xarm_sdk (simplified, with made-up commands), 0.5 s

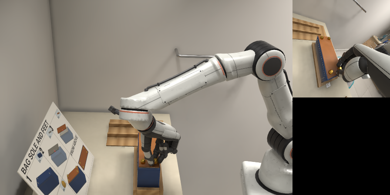R 525 93 139, 1 0 -100, -57 -82 0, 11, tips 21 50 176, 34 80 177, 10 83 178, -14 58 88, -31 57 79. Base. Camera 432 1058 862, 12 -89 -45, -99 -16 4
arm.set_servo_cartesian([524.9, 93.4, 139.2, -179.8, -0.6, -34.9])
arm.set_gripper_position(66)
arm.move_thumb(21.5, 49.5, 175.8)
arm.move_index(33.7, 80.3, 177.4)
arm.move_middle(9.6, 82.6, 178.0)
arm.move_ring(-13.9, 57.8, 88.0)
arm.move_little(-30.8, 57.0, 79.4)
base.move(0.0, 0.0, 0.0)

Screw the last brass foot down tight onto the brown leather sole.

arm.set_servo_cartesian([521.8, 94.0, 142.2, -180.5, -0.4, 29.8])
arm.set_gripper_position(78)
arm.move_thumb(21.4, 49.4, 176.4)
arm.move_index(33.5, 81.5, 177.4)
arm.move_middle(9.1, 81.8, 178.1)
arm.move_ring(-13.9, 57.2, 91.3)
arm.move_little(-30.1, 56.1, 82.1)
base.move(-0.1, 0.0, 0.0)
